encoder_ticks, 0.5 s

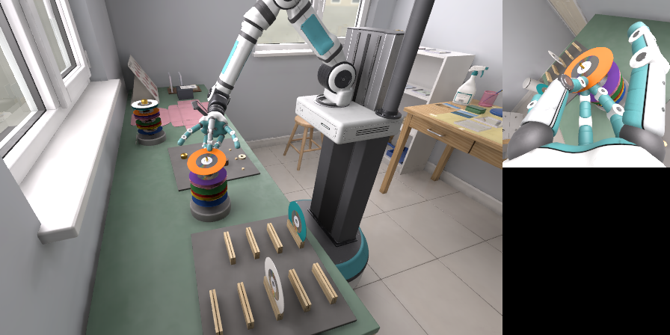R joints 10 35 117 88 64 29, 599 134 206, 33 85 -40, -12 -38 -92, 0, tips 0 -8 146, 89 -29 145, 6 5 146, -5 3 149, -89 -29 145. Torso joints 650. Base. Camera 720 864 606, -29 -79 -54, -94 33 2
2163,2445,3376,3049,2777,2383,0,0,-8,146,89,-29,145,6,5,146,-5,3,149,-89,-29,145,650,0,0,2048

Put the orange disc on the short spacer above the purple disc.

2163,2500,3363,3072,2775,2335,0,0,2,140,89,-29,145,-3,-4,139,6,-13,138,-89,-29,145,651,0,0,2048
